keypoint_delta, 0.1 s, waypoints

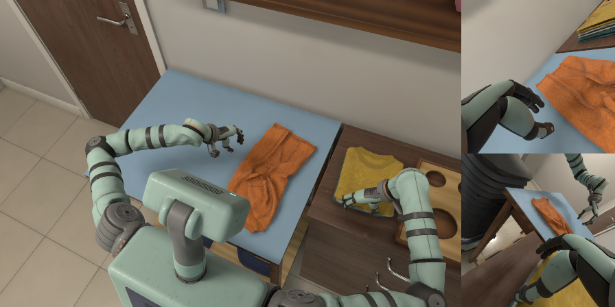R 286 1065 476, 1 100 0, -96 1 29, 66, tips 13 0 105, 18 78 105, 3 79 105. L -84 1042 718, 22 98 -3, -71 13 -70, 28, tips 13 -19 104, 18 -60 106, 3 -60 105. Base. Camera 1125, -8 83 55, 100 10 0

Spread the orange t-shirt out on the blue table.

R500500502496500501504500499t500500500i500500500m500500500 L500500500497500496503499503t500500500i500500500m500499500 B501500500
